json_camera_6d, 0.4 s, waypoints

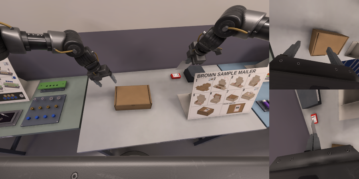R 317 -167 666, -2 21 98, 8 97 -21, 0. L -165 -40 679, 31 54 78, 95 -22 -23, 90. Base. Head 0 54. Camera 686, 0 -58 -81
{"right": {"position": [0.317, -0.167, 0.666], "rotation": [0.996, -0.077, 0.042, 0.084, 0.975, -0.206], "gripper": 0.000}, "left": {"position": [-0.165, -0.040, 0.679], "rotation": [-0.050, -0.812, 0.581, 0.949, -0.220, -0.225], "gripper": 0.090}, "base": [0.000, 0.000, 0.000], "head": [0.000, 0.951]}

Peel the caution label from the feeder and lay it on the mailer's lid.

{"right": {"position": [0.220, -0.127, 0.656], "rotation": [0.997, -0.067, 0.044, 0.072, 0.989, -0.127], "gripper": 0.000}, "left": {"position": [-0.165, -0.040, 0.679], "rotation": [-0.050, -0.812, 0.581, 0.949, -0.220, -0.225], "gripper": 0.090}, "base": [0.000, 0.000, 0.000], "head": [0.000, 0.950]}
